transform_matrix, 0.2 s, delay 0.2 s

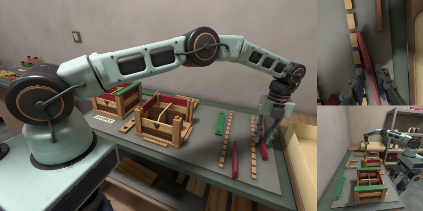R 513 -498 57, 0 0 -100, 14 -99 0, 23. Base. Camera -140 -348 496, 78 40 -48, 45 -90 -1
matrix: 0.990 0.138 -0.001 0.513 0.138 -0.990 0.001 -0.498 -0.001 -0.001 -1.000 0.057; gripper: 0.023
base: 0.000 0.000 0.000

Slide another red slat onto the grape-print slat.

matrix: 0.990 0.138 -0.001 0.513 0.138 -0.990 0.000 -0.498 -0.001 -0.001 -1.000 0.056; gripper: 0.005
